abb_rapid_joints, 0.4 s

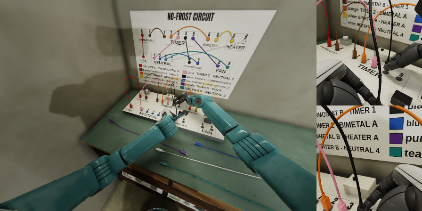R joints 61 10 -44 48 54 -35 41, 712 -51 59, 14 70 -70, 98 -18 1, 0, tips 16 37 124, 16 57 124, 7 45 63. L joints 39 0 -51 90 -16 -74 110, 575 -49 62, 45 -55 -70, -77 -64 1, 0, tips 14 -36 125, 16 -56 126, 7 -45 63. Torso joints 322. Base. Camera 146 8 525, 74 7 -66, 10 -100 0
T_ROB_R: MoveAbsJ [61.3,9.8,-43.8,48.0,54.1,-35.0,41.3], vmax, fine, tool0;
T_ROB_R: g_MoveTo 0.0;
T_ROB_R: Set_thumb [15.8,36.8,123.6];
T_ROB_R: Set_index [16.1,57.2,124.4];
T_ROB_R: Set_middle [6.7,44.5,63.1];
T_ROB_L: MoveAbsJ [39.3,-0.5,-50.8,90.0,-15.9,-74.0,110.0], vmax, fine, tool0;
T_ROB_L: g_MoveTo 0.0;
T_ROB_L: Set_thumb [14.1,-36.4,124.6];
T_ROB_L: Set_index [16.5,-56.2,126.1];
T_ROB_L: Set_middle [6.5,-45.2,62.9];
Set_torso [321.7];
Set_base [0.0,0.0,0.0];

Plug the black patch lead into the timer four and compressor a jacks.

T_ROB_R: MoveAbsJ [61.0,8.7,-43.7,44.8,55.9,-33.2,38.2], vmax, fine, tool0;
T_ROB_R: Set_thumb [19.7,64.3,110.6];
T_ROB_R: Set_index [21.9,29.6,109.6];
T_ROB_R: Set_middle [6.7,44.6,63.0];
T_ROB_L: MoveAbsJ [38.9,-0.6,-50.8,87.9,-16.1,-72.1,110.6], vmax, fine, tool0;
T_ROB_L: g_MoveTo 0.2;
T_ROB_L: Set_thumb [19.3,-70.1,108.7];
T_ROB_L: Set_index [22.5,-24.2,108.6];
T_ROB_L: Set_middle [6.4,-44.9,63.0];
Set_base [0.1,0.0,0.0];
